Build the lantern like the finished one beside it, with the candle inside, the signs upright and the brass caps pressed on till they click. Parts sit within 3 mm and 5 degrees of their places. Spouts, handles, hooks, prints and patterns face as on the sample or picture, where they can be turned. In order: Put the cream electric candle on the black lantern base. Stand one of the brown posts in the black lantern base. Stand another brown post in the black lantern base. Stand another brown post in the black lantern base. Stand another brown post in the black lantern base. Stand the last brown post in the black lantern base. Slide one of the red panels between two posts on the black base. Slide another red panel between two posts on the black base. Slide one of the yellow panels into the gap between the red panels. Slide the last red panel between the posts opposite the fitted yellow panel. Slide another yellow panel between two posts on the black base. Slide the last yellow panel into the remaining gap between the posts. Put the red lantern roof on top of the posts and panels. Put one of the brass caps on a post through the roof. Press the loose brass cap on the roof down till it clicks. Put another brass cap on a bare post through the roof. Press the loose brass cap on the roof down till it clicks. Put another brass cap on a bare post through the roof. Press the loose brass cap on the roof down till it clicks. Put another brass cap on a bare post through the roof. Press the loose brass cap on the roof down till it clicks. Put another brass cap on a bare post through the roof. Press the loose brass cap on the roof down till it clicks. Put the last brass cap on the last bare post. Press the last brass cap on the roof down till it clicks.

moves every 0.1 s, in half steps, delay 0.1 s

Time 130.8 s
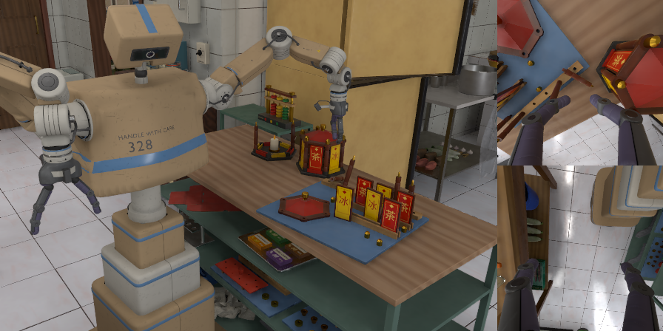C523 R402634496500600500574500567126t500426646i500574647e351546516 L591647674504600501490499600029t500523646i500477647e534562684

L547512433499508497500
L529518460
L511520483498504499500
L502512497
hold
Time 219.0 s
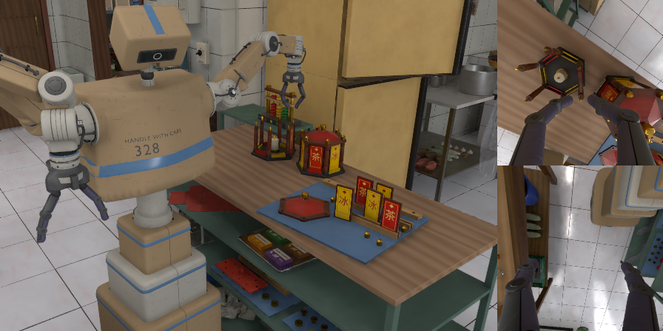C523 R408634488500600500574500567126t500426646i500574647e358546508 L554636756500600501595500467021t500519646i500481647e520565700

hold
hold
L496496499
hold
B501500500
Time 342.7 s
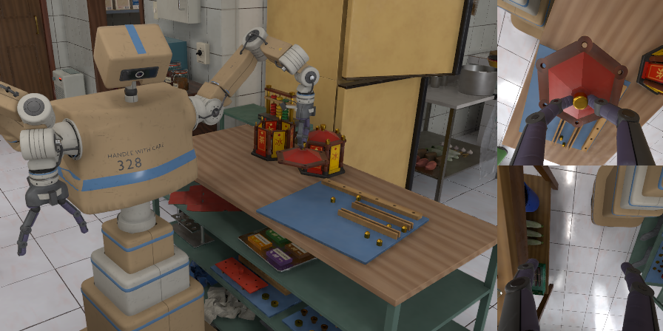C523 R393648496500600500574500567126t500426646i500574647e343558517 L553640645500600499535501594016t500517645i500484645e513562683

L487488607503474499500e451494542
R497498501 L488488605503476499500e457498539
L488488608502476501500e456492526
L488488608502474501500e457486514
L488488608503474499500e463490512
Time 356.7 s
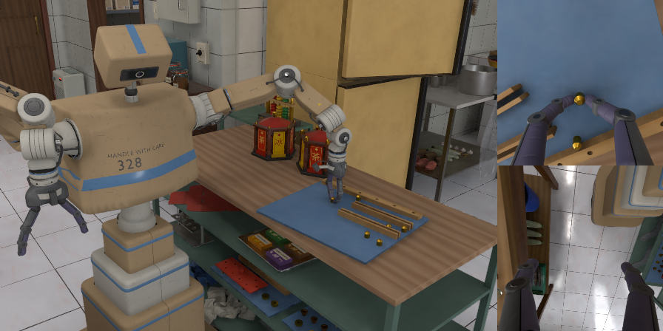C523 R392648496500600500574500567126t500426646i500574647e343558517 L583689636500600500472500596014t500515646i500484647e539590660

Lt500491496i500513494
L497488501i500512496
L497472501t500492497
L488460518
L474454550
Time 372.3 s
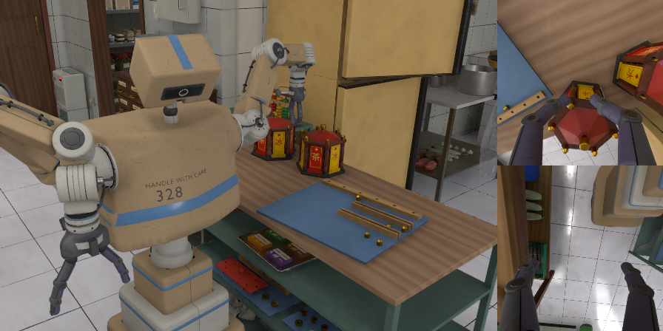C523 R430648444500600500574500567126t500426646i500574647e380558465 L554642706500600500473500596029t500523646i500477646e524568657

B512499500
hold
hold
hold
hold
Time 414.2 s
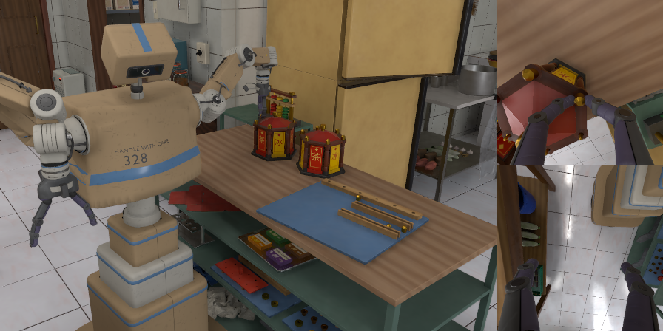C523 R395648505500600500574500567126t500426646i500574647e346559525 L523655778500600500480500598011t500514645i500486646e498582724

Lt500496499i500506498
Lt500501500i500501500
Lt500502500i500498500
Lt500504500i500496500
hold
hold
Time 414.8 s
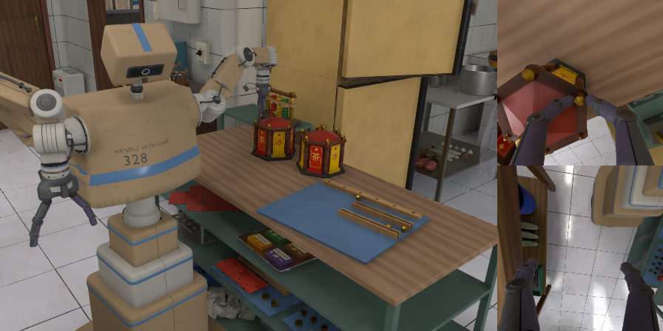C523 R395648505500600500574500567126t500426646i500574647e346559525 L523655778500600500480500598016t500516646i500484647e498582724

Lt500501500
Lt500501500i500499500
Lt500501500
hold
L498492499t500501500
L498484499
L498476499
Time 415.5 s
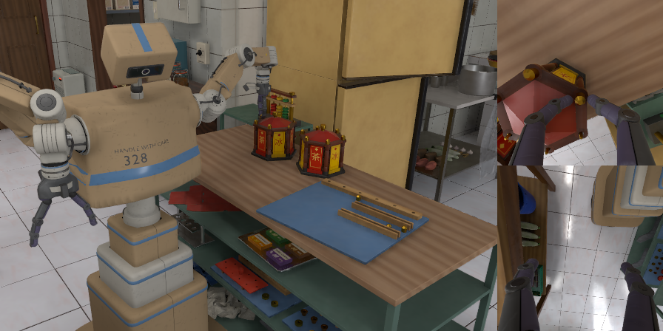C523 R395648505500600500574500567126t500426646i500574647e346559525 L523654778500600500480500598022t500520646i500481647e498581723

L498476499
L497480501
L497490501
hold
hold
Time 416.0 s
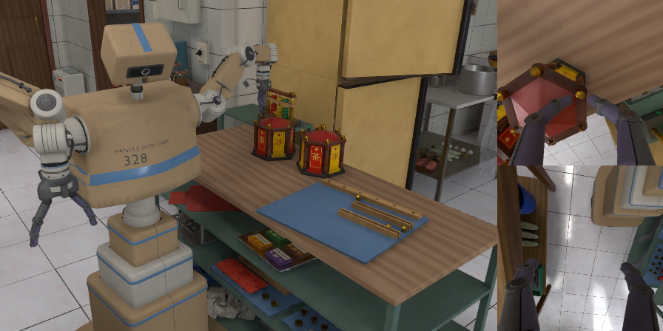C523 R395648505500600500574500567126t500426646i500574647e346559525 L523650778500600500480500598022t500520646i500481647e499580722

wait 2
Lt500496500i500505500
L497498501
L497500501t500496500i500505500
Lt500496500i500505500
Lt500496500i500505500
Lt500496500i500505500
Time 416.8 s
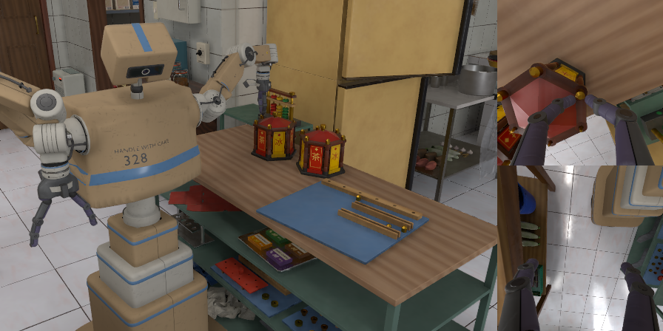C523 R395648505500600500574500567126t500426646i500574647e346559525 L523651778500600500480500598013t500515646i500486647e499580722

Lt500496500i500505500
Lt500496500i500505500
Lt500496500i500505500
Lt500496500i500505500
L498502499t500496501i500503500
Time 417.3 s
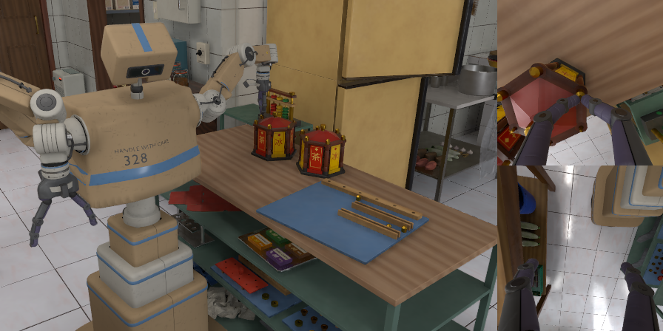C523 R395648505500600500574500567126t500426646i500574647e346559525 L523651778500600500480500598000t500509646i500493647e499580722

L498508499t500496499i500507497
L497514501t500492496i500514493
L499518502t500494497i500511496
L499522502i500510496
L501526503
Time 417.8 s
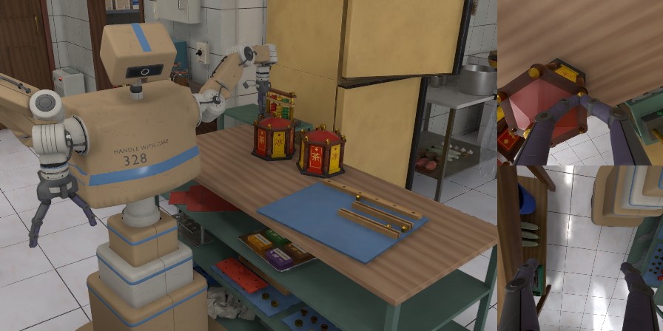C523 R395648505500600500574500567126t500426646i500574647e346558525 L523652778500600501479500598000t500507646i500494647e499581723

L501526503
hold
hold
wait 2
L502510501t500496498i500508497
L502498501t500502499i500500499
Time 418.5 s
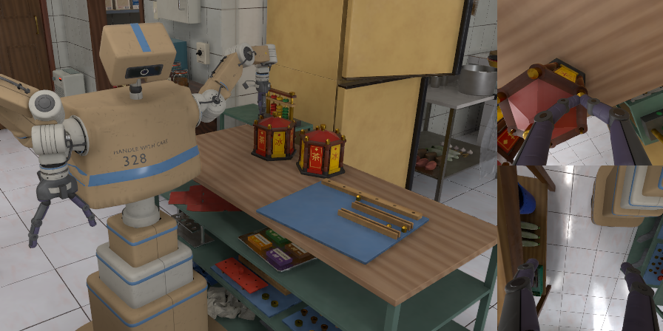C523 R395648505500600500574500567126t500426646i500574647e346558526 L523652778501600501479499598000t500507646i500494646e498581723

L501496503t500509500i500491500
L499500502t500511500i500488500
L498504499t500510501
L498506499
L497508501
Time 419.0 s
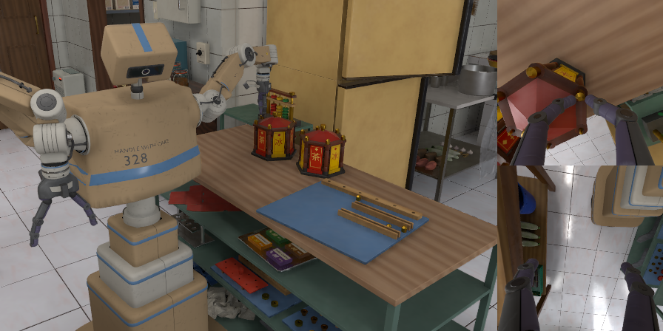C523 R395648505500600500574500567126t500426646i500574647e346559526 L523653778500600500480500598016t500517646i500485646e499581723

L497510501
L497508501
L497506498
L497502498
hold
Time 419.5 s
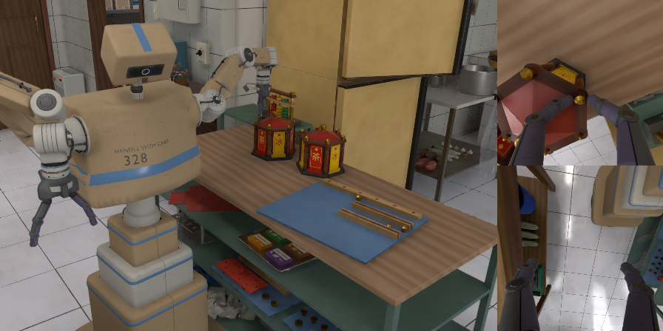C523 R395648505500600500574500567126t500426646i500574647e346559525 L523655778500600500480500598020t500519646i500482646e498582724

Li500498501
hold
Lt500496500i500502501
Lt500498500i500502500
Lt500498499
Lt500498499i500503499
hold
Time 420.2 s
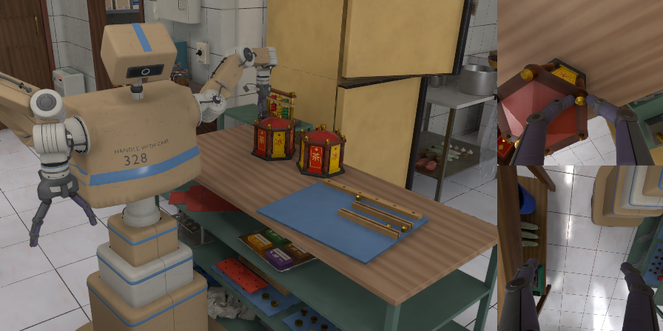C523 R395648505500600500574500567126t500426646i500574647e346559525 L523656778500600500480500598015t500517645i500485646e498582724

L497494501
L497490501
L497488501
L498486499
hold
hold
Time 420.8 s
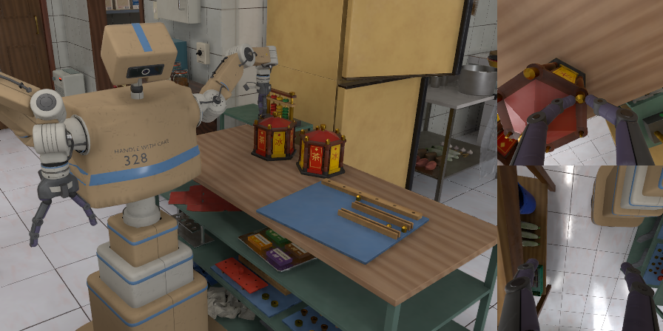C523 R395648505500600500574500567126t500426646i500574647e346559525 L524654778500600500480500598014t500516645i500486646e498581723

hold
L497498501
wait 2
L497480501i500500501
L497460501t500503501i500497501
L496432499t500506501i500493501
L497416498t500507501i500492501
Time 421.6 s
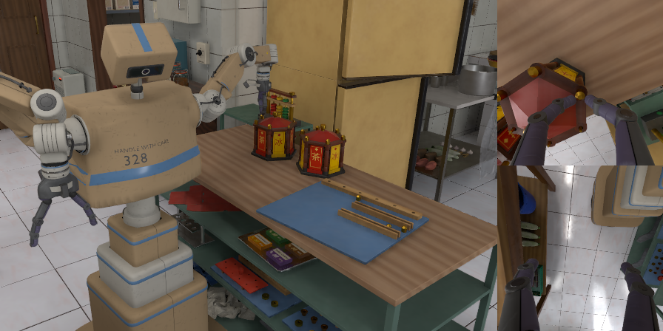C523 R395648505500600500574500567126t500426646i500574647e346559525 L524650778500600500479500598013t500516645i500486646e499580722

L498424499i500494500
L497450501
L497474501t500501500
Li500499500
hold
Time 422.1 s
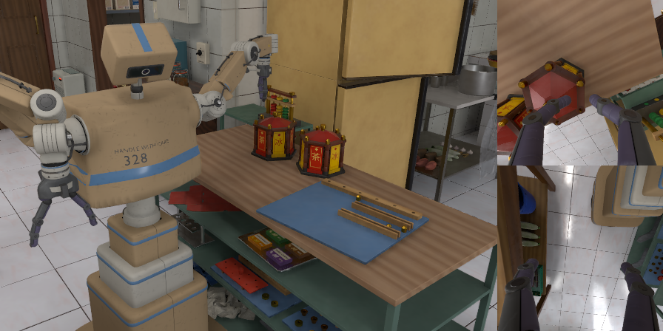C523 R395648505500600500574500567126t500426646i500574647e346559525 L524635778500600500480500598028t500523646i500478647e503577718

hold
B503500500
B511499500
B523499500
B534498501
B542498501
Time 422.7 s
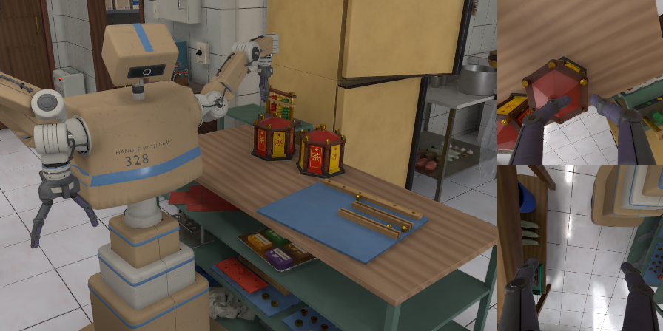C523 R398647502500600500574500567126t500426646i500574647e349559522 L526635775500600500480500598028t500523646i500478647e506577715

B544497500
L498496499 B542498500
B536498501
B526498500
B514499500
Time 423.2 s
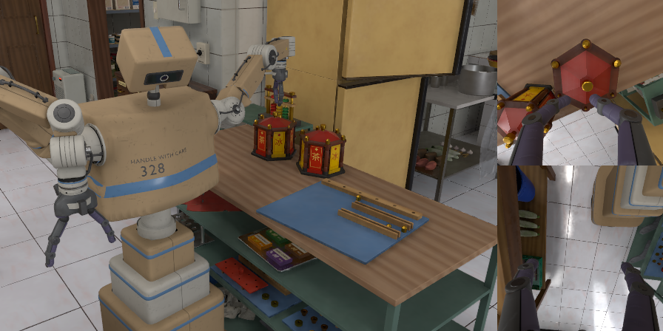C523 R413648484500600500574500568126t500426646i500574647e363559505 L540634757500600500479500598028t500523646i500478647e519577698

hold
L495498504
hold
hold
hold
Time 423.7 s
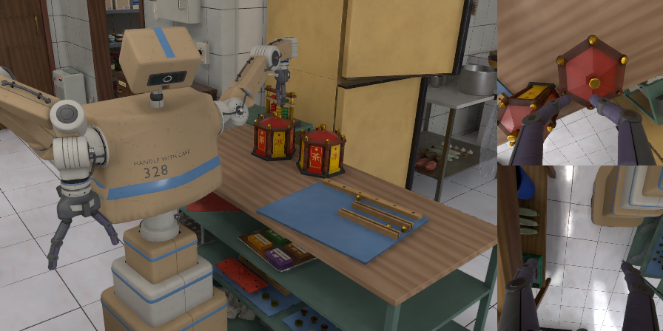C523 R415648482500600500574500568126t500426646i500574647e365559502 L542635755500600500479500598028t500523646i500478647e522577695

hold
hold
L504500486500498500500
L515502467500496500500
L530506441500492500500
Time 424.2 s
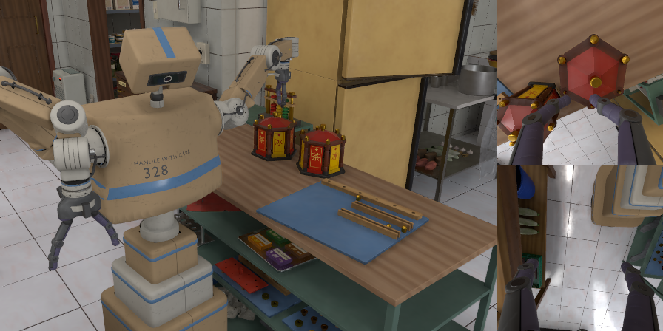C523 R415648482500600500574500568126t500426646i500574647e365559502 L543635754500600500479500598028t500523646i500478647e522576695

L542510420498490499500
L547510408498488499500
L549510405500488500500
L549510405500490500500e477478492
L549510405498490499500e487484491
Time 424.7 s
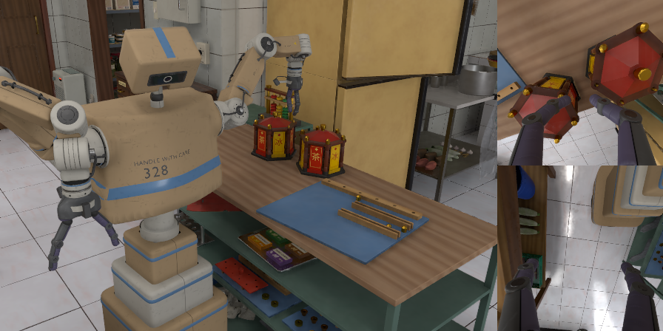C523 R415648482500600500574500568126t500426646i500574647e365558502 L555638733500600501469499595028t500523646i500478647e516567691

L549510405497488498500e499488490
L550512406497486498500e510496492
L550512406498488499500
L550512403498488499500
L551514402497488498500
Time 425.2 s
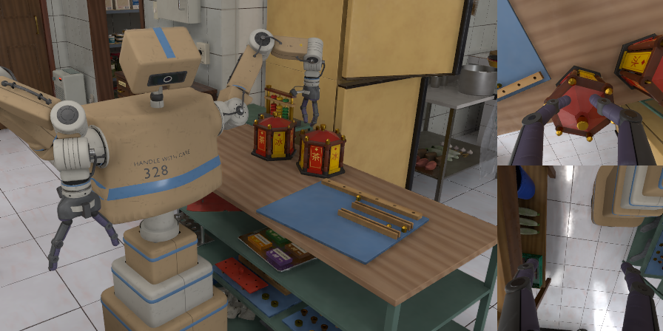C523 R415648482500600500574500568126t500426646i500574647e365559502 L569642708500600501459499591028t500523646i500478647e517565688

L552512405497488498500e540506479
L550512406498488499500e545500468
L550512403497488501500e550504464
L549512405497488501500
L549512408498488499500
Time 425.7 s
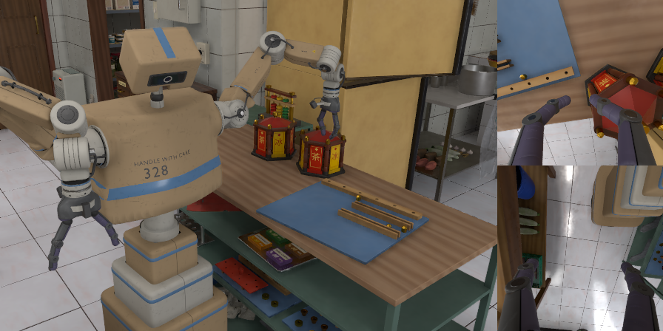C523 R415648482500600500574500568126t500426646i500574647e365559502 L583646681500600501449499586028t500523646i500478647e528566681

L550512406497488498500
L548512407497488498500
L547514408498488499500
L546520413498488499500
L540532426498490499500
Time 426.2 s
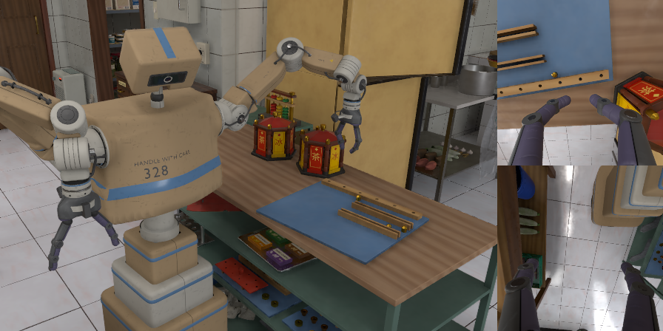C523 R415648482500600500574500568126t500426646i500574647e365559502 L597650656499600501440499580028t500523646i500478647e543569667

L533546440497492498500
L522562460
L515576474499498497500
L508588488499498497500
L502590497
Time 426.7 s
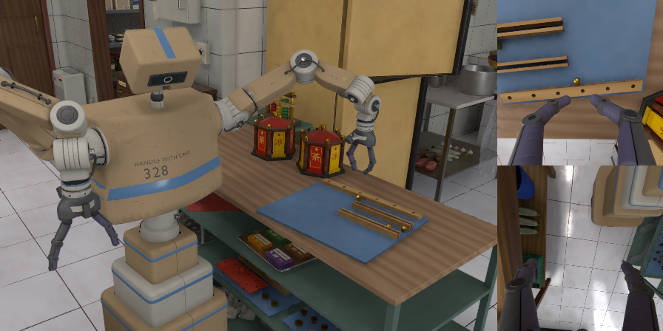C523 R415648482500600500574500568126t500426646i500574647e365559502 L605665641499600501435499576028t500523646i500478647e553578657

L499572502498500499500
L499546502
L499520502
hold
hold
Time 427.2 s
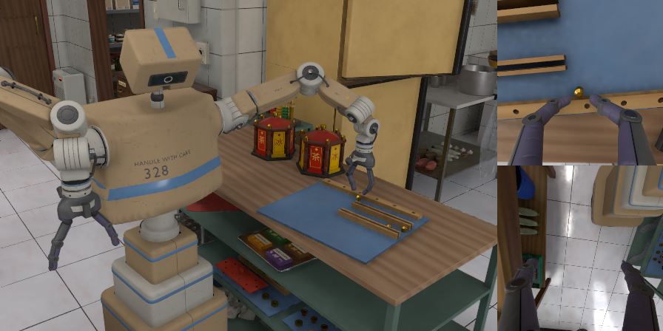C523 R415648482500600500574500568126t500426646i500574647e365559502 L606682640500600500434500575028t500523646i500478647e558587658

hold
hold
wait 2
L497508498
L498522496
L498528499
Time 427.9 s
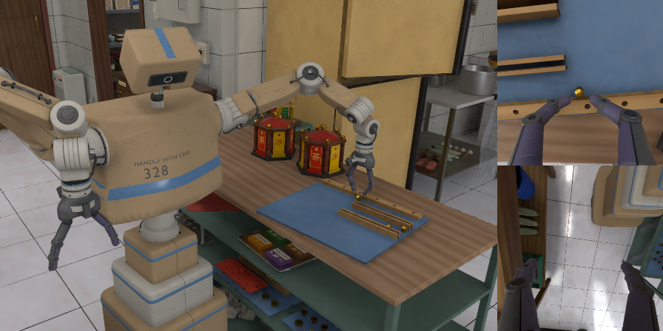C523 R415648482500600500574500568126t500426646i500574647e365559502 L606683640500600500434500575028t500523646i500478647e558588658

L497524501
L497514501
hold
hold
hold
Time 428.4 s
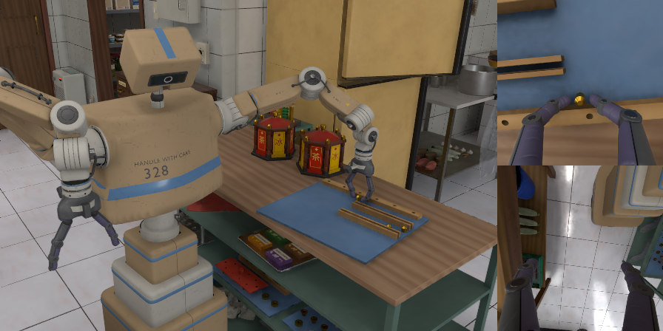C523 R415648482500600500574500568126t500426646i500574647e365559502 L606689640500600500434500575028t500523646i500478647e559591657

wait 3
Lt500494500i500510500
hold
Li500505500
Lt500494500i500505500
Lt500498499i500503499
Lt500495498i500509497
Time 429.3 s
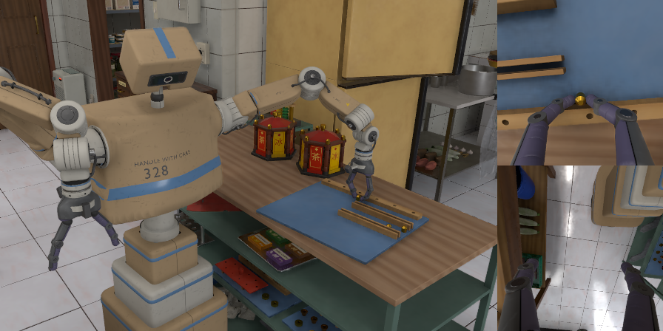C523 R415648482500600500574500568126t500426646i500574647e365559502 L606689640500600500434500575014t500516647i500485647e559591657

Lt500493496i500514494
L497496501t500492497
L497486501t500491497i500513495
L497472501
L497448501
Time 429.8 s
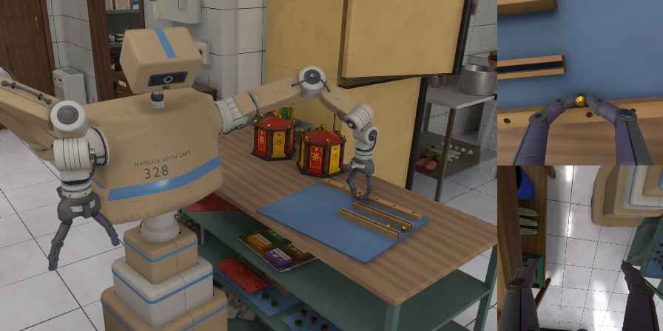C523 R415648482500600500574500568126t500426646i500574647e365559502 L606687640500600500434500575011t500516646i500487646e559591657

L496418499
L494400501
L495394504
L491402513
L486414524
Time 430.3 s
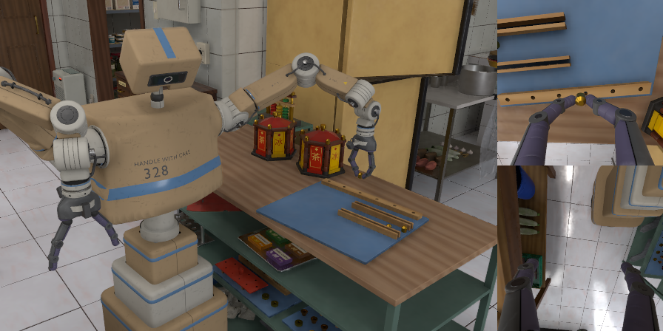C523 R415648482500600500574500568126t500426646i500574647e365559502 L606665641501600500434501575011t500515646i500487646e554580658

L479430539
L471444555e468466527
L462460571e464474543
L457474587e461484555
L454484594
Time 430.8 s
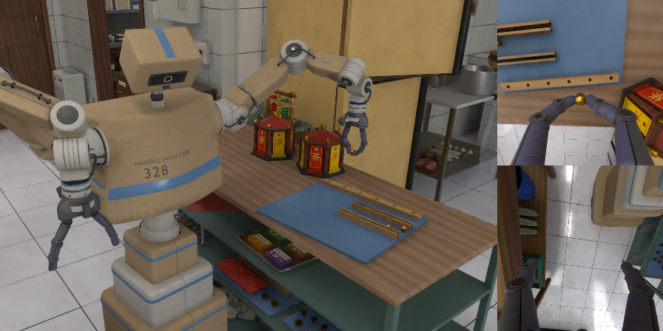C523 R415648482500600500574500568126t500426646i500574647e365558502 L599650655501600500434501575011t500515646i500487646e545570665

L453488596e457490550
L452488598e451484542
L449486598e451484537
L449486598
L452486598
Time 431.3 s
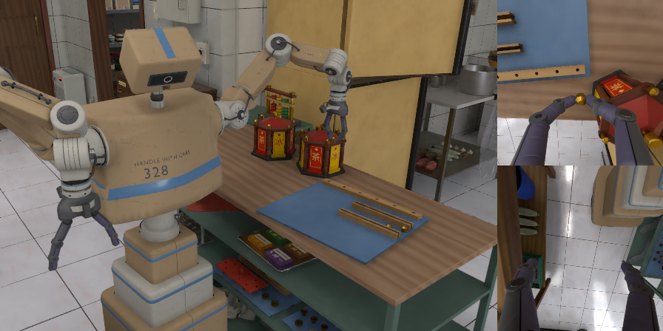C523 R415648482500600500574500568126t500426646i500574647e365559502 L586647681500600499434501575011t500515646i500487646e532567679

L452486598
L452486598
L453486596
L453486596
L452486598
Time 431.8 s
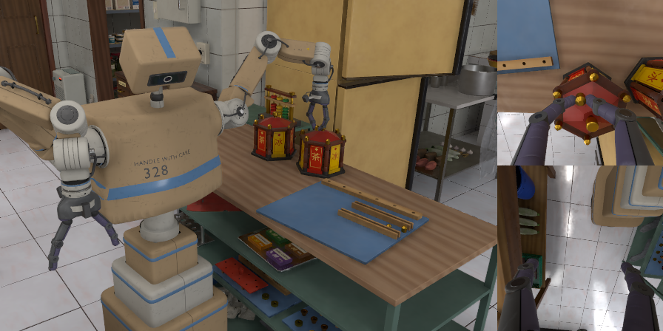C523 R415648482500600500574500568126t500426646i500574647e365559502 L574644707500600499434501575011t500515646i500487646e522566687

L453486596
L452486593
L452486598
L454490594
L455496590
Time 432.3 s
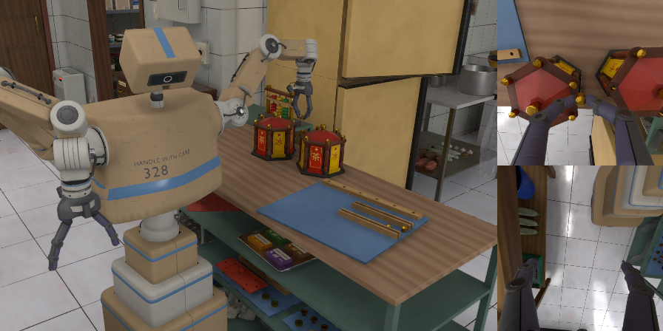C523 R415648482500600500574500568126t500426646i500574647e365559502 L561641733500600499434501575011t500515646i500487646e521568689

L461510577
L471532558
L481542536
L490538515
L495524504
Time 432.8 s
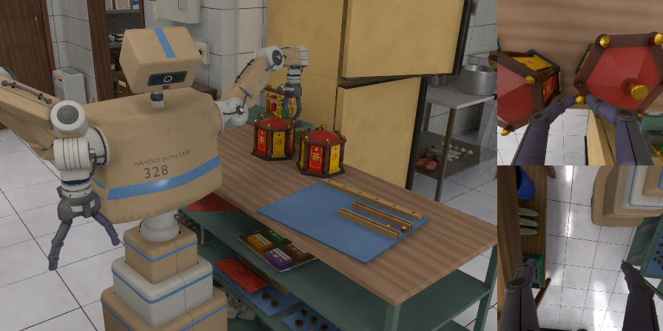C523 R415648482500600500574500568126t500426646i500574647e365559502 L554649748500600499434501576011t500515646i500487646e524578695

hold
L498500499
hold
hold
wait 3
L492498494
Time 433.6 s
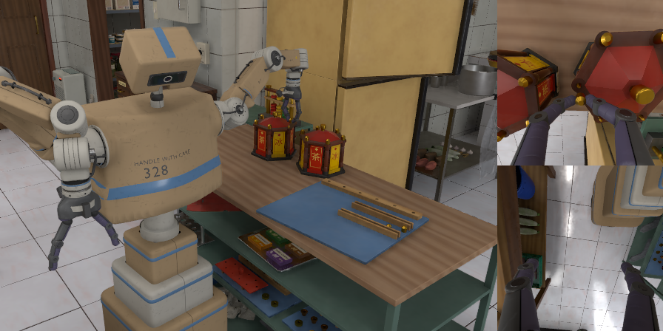C523 R415648482500600500574500568126t500426646i500574647e365559502 L553651749500600500434500575011t500515646i500487646e523579696

L488498489
L486498486
L486498486
L491500492
L495502497
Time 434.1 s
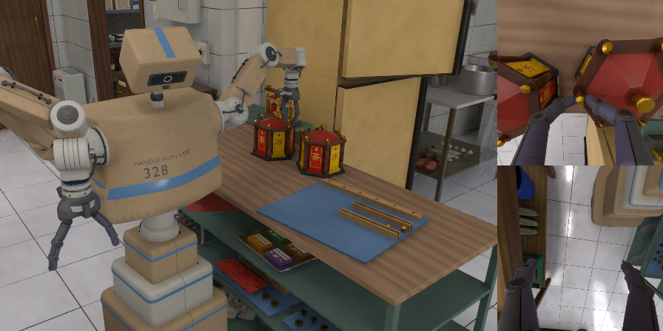C523 R415648482500600500574500568126t500426646i500574647e365559502 L551651746500600500434500575011t500515646i500487646e519576697

L497504501
L497504501
L498508499
L498512499
hold
